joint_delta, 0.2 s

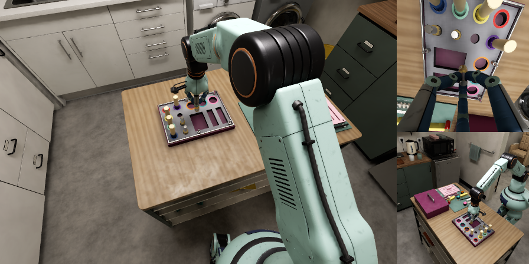R joints -28 47 73 -3 56 23, 542 288 103, 0 0 -100, 99 11 0, 9, tips 0 -11 146, 11 6 147, -12 7 146. Torso joints 313. Base. Head 7 59. Camera 37 218 701, 52 6 -85, 12 -99 0

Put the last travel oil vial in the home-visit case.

R459528455497516552491t500511494i485491491m514491492 B500500500
